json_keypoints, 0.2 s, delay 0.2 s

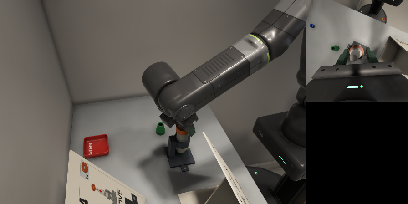R 538 -25 148, -38 -18 -91, -42 91 0, 54. Camera 752 417 652, -20 -74 -65, -97 26 0
{"arm": {"points": [583.4, -3.9, 257.1, 553.3, -59.0, 148.3, 521.9, 8.2, 148.3]}}

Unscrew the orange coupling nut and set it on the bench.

{"arm": {"points": [582.7, -49.0, 256.7, 520.6, -59.3, 148.0, 554.3, 6.8, 147.9]}}
